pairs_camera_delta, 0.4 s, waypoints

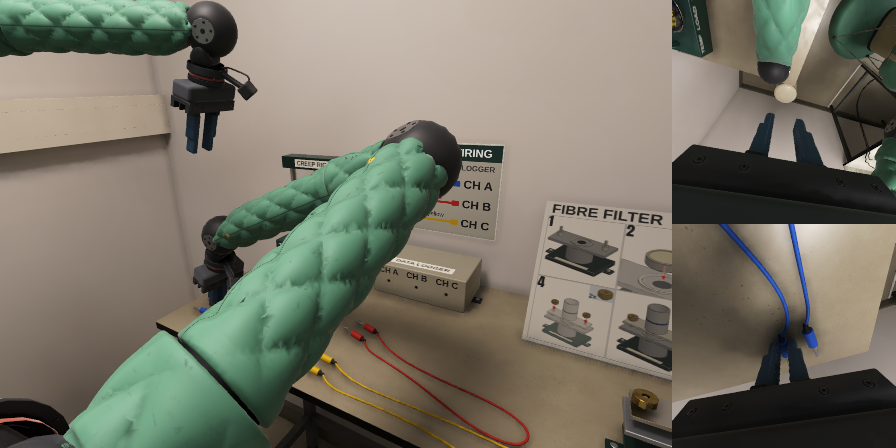R -302 196 971, -22 82 52, -66 27 -70, 12. L -268 -156 752, -26 84 47, -49 31 -82, 28. Base. Camera 1388, -4 -94 -33

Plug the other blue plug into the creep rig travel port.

R: position x=+48 y=-46 z=-26 rotation rx=+0.8 ry=+16.5 rz=+5.6 grip=-12 | L: position x=-2 y=+6 z=+2 rotation rx=+0.3 ry=+0.6 rz=+0.1 | base forward=+0 left=+0 turn_left=+0.0
